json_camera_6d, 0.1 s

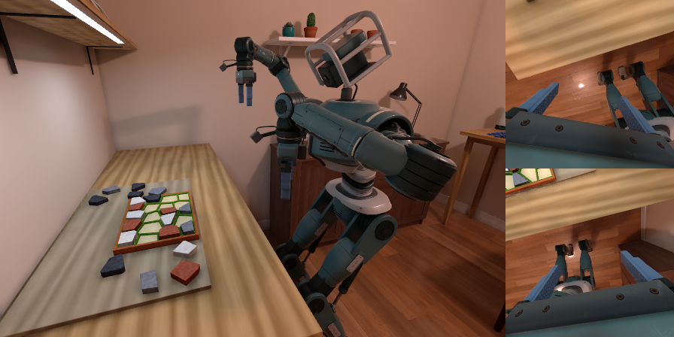R -32 -279 1022, 1 93 36, -30 -34 89, 110. L 94 43 665, 1 93 36, 21 -35 91, 110. Base. Camera 462, -1 -93 -36
{"right": {"position": [-0.032, -0.279, 1.022], "rotation": [-0.953, 0.115, -0.281, -0.303, -0.338, 0.891], "gripper": 0.110}, "left": {"position": [0.094, 0.043, 0.665], "rotation": [-0.978, -0.062, 0.200, 0.208, -0.354, 0.912], "gripper": 0.110}, "base": [0.000, 0.000, 0.000]}

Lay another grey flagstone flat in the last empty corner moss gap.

{"right": {"position": [-0.032, -0.279, 1.022], "rotation": [-0.953, 0.113, -0.281, -0.303, -0.337, 0.892], "gripper": 0.110}, "left": {"position": [0.094, 0.042, 0.666], "rotation": [-0.978, -0.061, 0.200, 0.209, -0.353, 0.912], "gripper": 0.110}, "base": [0.002, -0.018, 0.132]}
